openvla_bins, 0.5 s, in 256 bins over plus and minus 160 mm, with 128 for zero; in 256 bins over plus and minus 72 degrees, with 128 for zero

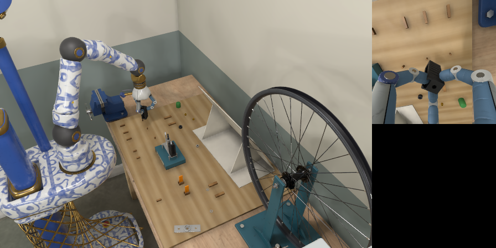R -213 -70 1634, 4 75 66, 30 -64 71, 22, tips 0 -16 131, 19 8 132, -18 9 132. Base. Camera 1140, -4 -75 -66

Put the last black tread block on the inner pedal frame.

154 143 77 130 186 179 13 128 128 128 128 128 128 128 128 128 128 128 128
